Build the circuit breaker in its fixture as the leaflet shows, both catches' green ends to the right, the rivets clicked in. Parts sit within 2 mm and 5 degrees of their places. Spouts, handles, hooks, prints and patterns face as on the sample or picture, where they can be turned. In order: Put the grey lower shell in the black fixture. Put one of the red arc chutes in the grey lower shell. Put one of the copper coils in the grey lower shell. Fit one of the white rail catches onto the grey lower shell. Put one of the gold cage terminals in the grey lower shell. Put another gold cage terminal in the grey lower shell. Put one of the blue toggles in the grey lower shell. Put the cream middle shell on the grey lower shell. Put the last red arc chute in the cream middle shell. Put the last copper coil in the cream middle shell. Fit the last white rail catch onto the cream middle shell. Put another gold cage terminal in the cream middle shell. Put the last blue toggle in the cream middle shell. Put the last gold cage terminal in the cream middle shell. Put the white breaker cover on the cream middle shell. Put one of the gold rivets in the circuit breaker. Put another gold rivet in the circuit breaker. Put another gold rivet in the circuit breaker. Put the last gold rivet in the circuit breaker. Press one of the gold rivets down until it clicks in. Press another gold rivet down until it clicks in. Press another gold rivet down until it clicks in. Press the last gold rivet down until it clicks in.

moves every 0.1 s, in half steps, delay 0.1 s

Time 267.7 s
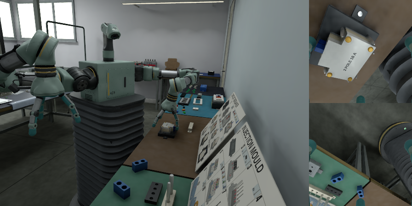C515 R416561404500600500515500599142t500418647i571541647m429541647e354531420 L516606526477597507430488430142t500582646i571459647m429459646e561543584

hold
hold
L506490501
L509480499
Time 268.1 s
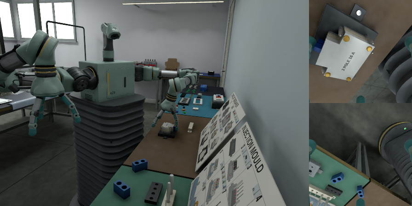C515 R416561404500600500515500599142t500418647i571541647m429541647e354531420 L515606526477597507430488430142t500582646i571459647m429459646e561543584

L515464497
L514454496499500498500
L519454493497500492500
L521462489497500488500
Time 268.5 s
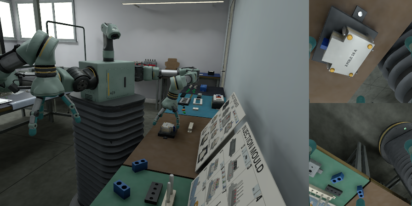C515 R416561404500600500515500599142t500418647i571541647m429541647e354531420 L517602525477597506430488430142t500582646i571459647m429459646e561540584

L525468484495500484500
L527472483496500483500
L529472482495500482500
L529472482495500482500
